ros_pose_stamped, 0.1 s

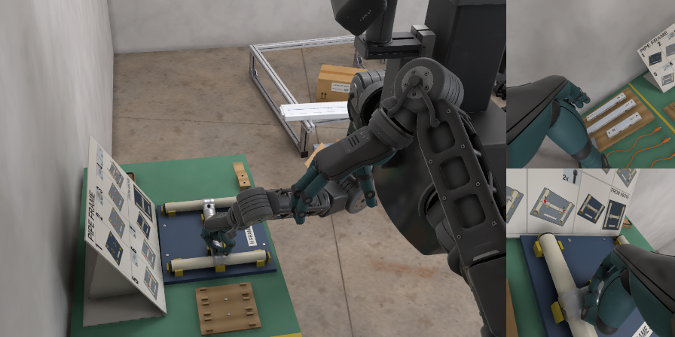R 424 -201 798, 0 1 -100, 65 -76 0, 0, tips 17 36 106, 19 56 108, 7 44 64, -10 42 57. L 293 247 1297, 0 0 -100, -100 0 0, 96, tips 15 12 123, 21 -106 124, 4 -106 125, -13 -107 122. Base. Camera 544 908 1848, -15 -80 -58, -99 17 2
right_pose: {position: {x: 0.4237, y: -0.2007, z: 0.7984}, orientation: {x: -0.937, y: -0.349, z: -0.002, w: 0.003}}
right_gripper: {position: 0.0000}
right_thumb: {thumb_x: 0.0174, thumb_y: 0.0355, thumb_z: 0.1058}
right_index: {index_x: 0.0190, index_y: 0.0564, index_z: 0.1081}
right_middle: {middle_x: 0.0068, middle_y: 0.0443, middle_z: 0.0639}
right_ring: {ring_x: -0.0101, ring_y: 0.0425, ring_z: 0.0574}
left_pose: {position: {x: 0.2933, y: 0.2474, z: 1.2965}, orientation: {x: -0.707, y: 0.707, z: -0.002, w: 0.001}}
left_gripper: {position: 0.0960}
left_thumb: {thumb_x: 0.0151, thumb_y: 0.0120, thumb_z: 0.1231}
left_index: {index_x: 0.0211, index_y: -0.1057, index_z: 0.1242}
left_middle: {middle_x: 0.0040, middle_y: -0.1063, middle_z: 0.1253}
left_ring: {ring_x: -0.0125, ring_y: -0.1068, ring_z: 0.1216}
base: {forward: 0.0000, left: 0.0000, turn_left: 0.000}

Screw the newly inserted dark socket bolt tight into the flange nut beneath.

right_pose: {position: {x: 0.4242, y: -0.2022, z: 0.7984}, orientation: {x: -0.820, y: -0.573, z: 0.002, w: 0.000}}
right_gripper: {position: 0.0046}
right_thumb: {thumb_x: 0.0174, thumb_y: 0.0335, thumb_z: 0.1058}
right_index: {index_x: 0.0190, index_y: 0.0604, index_z: 0.1081}
right_middle: {middle_x: 0.0068, middle_y: 0.0443, middle_z: 0.0649}
right_ring: {ring_x: -0.0101, ring_y: 0.0423, ring_z: 0.0577}
left_pose: {position: {x: 0.2929, y: 0.2462, z: 1.2963}, orientation: {x: -0.707, y: 0.707, z: -0.002, w: 0.000}}
base: {forward: 0.0001, left: 0.0001, turn_left: 0.000}
